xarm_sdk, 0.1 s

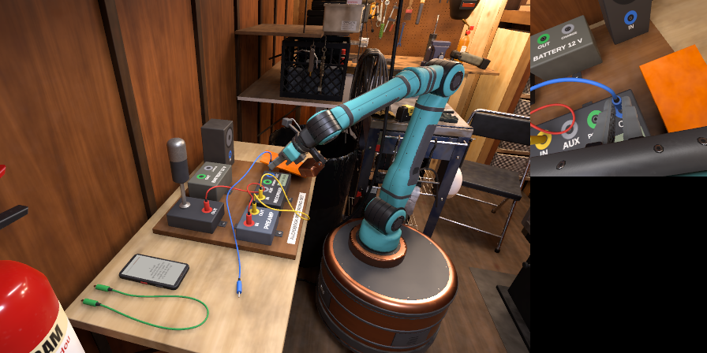R 377 431 109, 68 16 -72, 23 -97 0, 11. Camera -137 1185 596, 51 -70 -51, -80 -60 2
arm.set_servo_cartesian([377.1, 431.3, 109.4, -179.7, -44.1, 13.1])
arm.set_gripper_position(85)

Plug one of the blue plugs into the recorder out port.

arm.set_servo_cartesian([376.4, 430.9, 106.6, -180.1, -44.8, 13.4])
arm.set_gripper_position(1)
